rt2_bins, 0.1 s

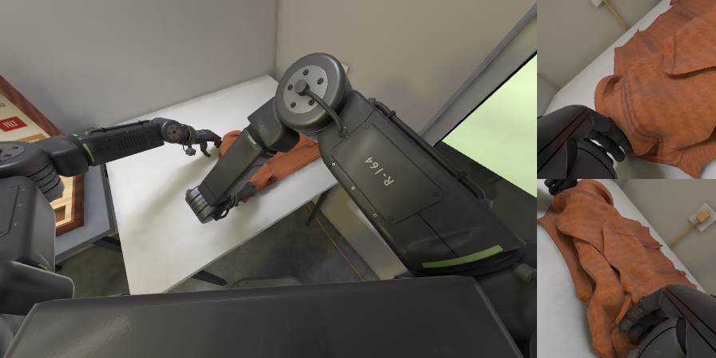R 406 73 802, 7 -4 -100, 84 -54 8, 39, tips 13 13 104, 18 65 105, 4 65 105, -10 66 102, -23 68 92. L 617 186 803, 6 -5 -100, -71 70 -8, 39, tips 13 -14 104, 18 -65 105, 4 -65 105, -10 -66 102, -23 -67 92. Base. Head -3 56. Camera 125 -2 1325, 55 -3 -83, -5 -100 0

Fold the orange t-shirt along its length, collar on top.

0 128 128 127 128 128 128 130 128 128 128 128 128 128 128 128 128 128 128 128 128 128 128 128 129 127 128 128 128 134 128 128 128 128 128 128 128 128 128 128 128 128 128 128 128 128 128 128 128 128
